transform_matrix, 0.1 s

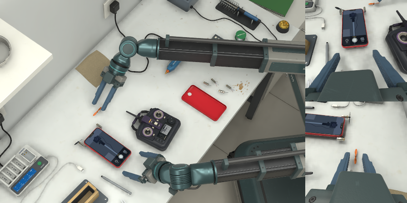R 873 -188 35, 50 51 -70, 71 -71 0, 30. L 777 57 39, 51 -52 -68, -71 -70 0, 80. Camera 862 709 1636, -10 -48 -87, -99 14 3
right matrix: 0.495 0.707 0.505 0.873 0.492 -0.707 0.508 -0.188 0.716 -0.003 -0.698 0.035; gripper: 0.030
left matrix: 0.478 -0.712 0.514 0.777 -0.486 -0.702 -0.520 0.057 0.731 -0.001 -0.682 0.039; gripper: 0.080

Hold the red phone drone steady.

right matrix: 0.496 0.707 0.504 0.873 0.492 -0.707 0.507 -0.188 0.715 -0.003 -0.699 0.035
left matrix: 0.479 -0.712 0.513 0.777 -0.487 -0.702 -0.519 0.057 0.730 -0.001 -0.683 0.039
